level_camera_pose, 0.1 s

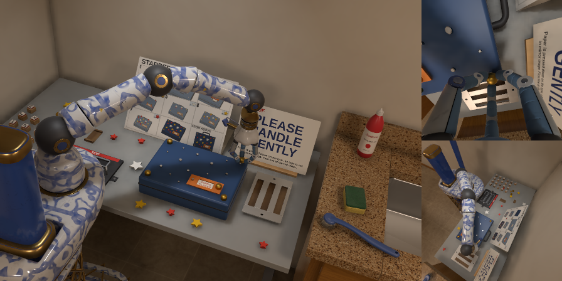R 211 1104 1269, -2 100 0, 91 1 42, 18, tips 0 -16 147, 15 8 147, -16 9 146. Base. Camera 1215, 6 63 77, 100 -9 0
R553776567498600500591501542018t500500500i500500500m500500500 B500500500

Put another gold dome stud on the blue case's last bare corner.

R553777568499600500591501542004t500504498i496498498m503498499
